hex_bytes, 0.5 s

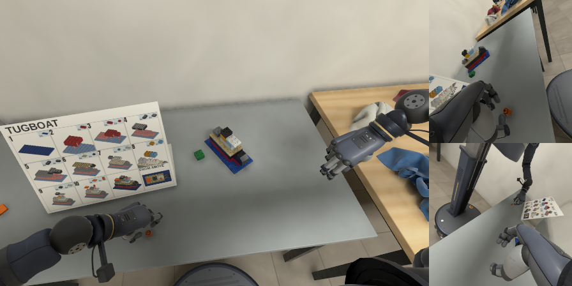R 343 493 279, 0 100 0, -95 0 -32, 43, tips 15 18 125, 24 75 125, 6 76 126, -10 40 66, -21 39 59. L -201 634 158, 0 100 0, -77 0 -64, 15, tips 17 -26 107, 17 -68 108, 6 -44 74, -10 -40 66, -22 -39 59. Base. Camera 666, 0 79 61, 100 0 0

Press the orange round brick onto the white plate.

8008008008008008008D380080080080080080080080080080080080080080080080C8158A6800800800D85800800800800800800800800800800800800800800800800800800
